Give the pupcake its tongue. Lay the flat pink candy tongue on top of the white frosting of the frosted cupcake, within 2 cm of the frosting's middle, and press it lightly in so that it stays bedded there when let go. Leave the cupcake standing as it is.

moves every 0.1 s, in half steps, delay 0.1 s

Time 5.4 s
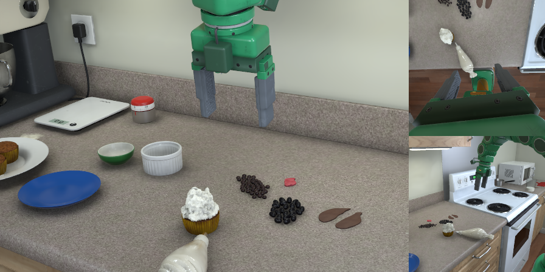C521 R506580478503599516588505452079e448501427

R528550592515490495500
R530548593515492495491
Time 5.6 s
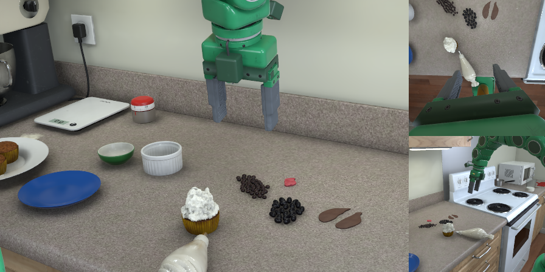C521 R509586488504598521589506456071e454504432

R530550593515492495500
R531548592515490493492
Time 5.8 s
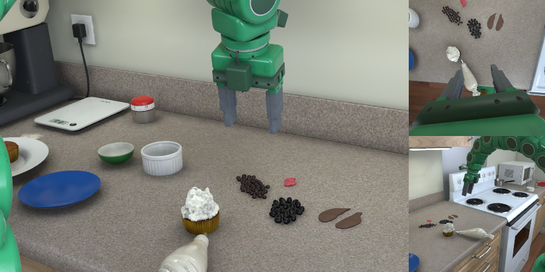C521 R512591499504597525591507459062e459508437

R530550590513490494500
R530550593515490495492
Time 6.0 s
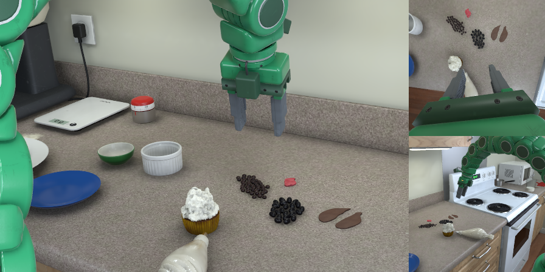C521 R515597509505595530593507463054e464512443

R528550592515492495500
R531550592515492493491
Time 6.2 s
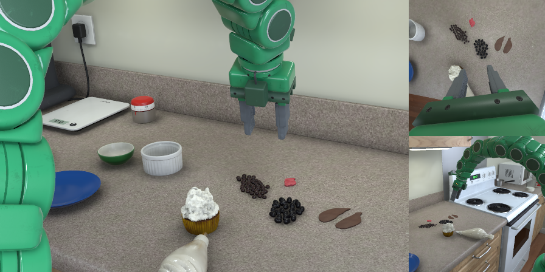C521 R519604521505593535594507467046e472519451

R530550593515490493500
R530554590515490493496
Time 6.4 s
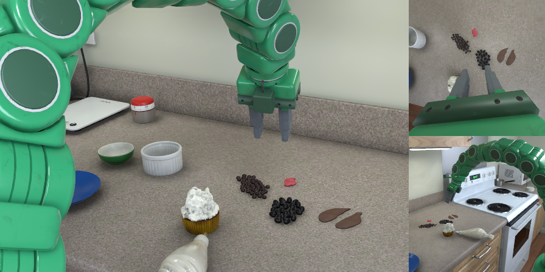C521 R523609531506592540596507471037e477525457

R528552589515492493500
R528558589515492493500
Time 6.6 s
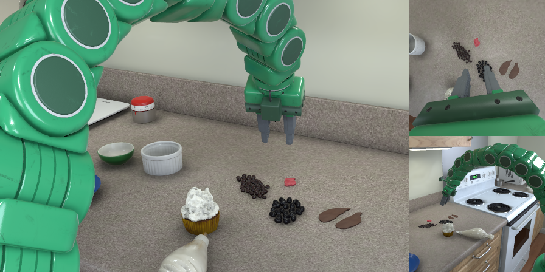C521 R526615541506590544597506474033e482531462

R526558586515492493500
R523568580513492494500
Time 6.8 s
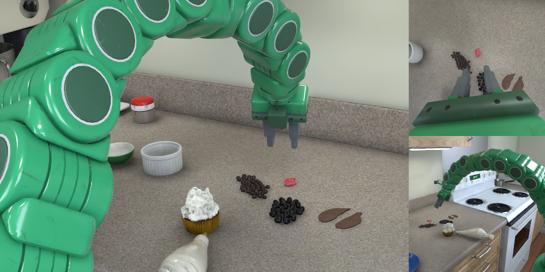C521 R529622550507587548597505478033e487538467

R523564570515492493500
R517560554515492493500
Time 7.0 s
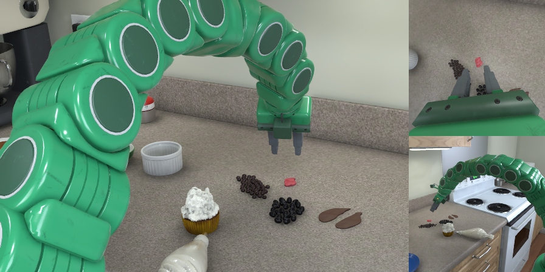C521 R531627557507585552598504480033e489542470

R510546536513492491500
R505536522510494494500
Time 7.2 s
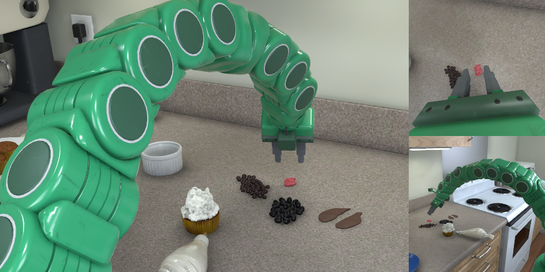C521 R532633562508583556599502484033e492548473

R503524513506496495500
R500514506
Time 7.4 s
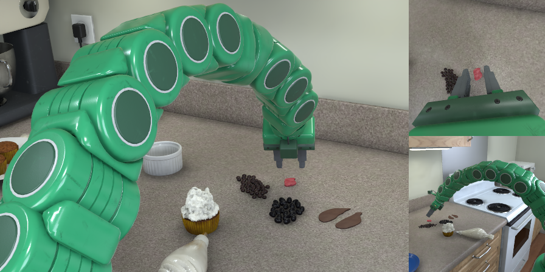C521 R533637564508581559599501486033e494551475

R500506500502500499500
hold
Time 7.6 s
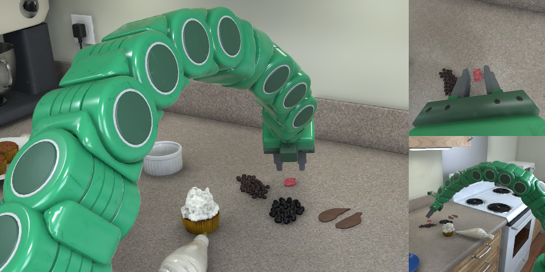C521 R533638564509580559599500486033e494552475

hold
hold
R500502500
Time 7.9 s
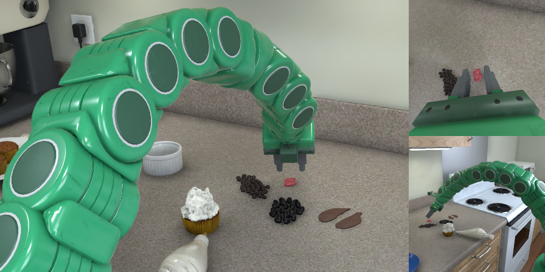C521 R533638564509580559599500486033e494552475

R500506503
R500508503
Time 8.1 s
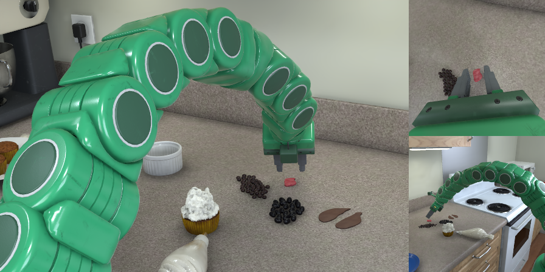C521 R533639564509580559599500486033e494552475

R500510503
R500510503
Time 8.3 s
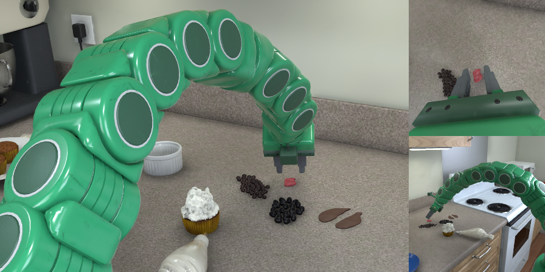C521 R533640565509580559599500486033e494553476

R500510503
R501508502
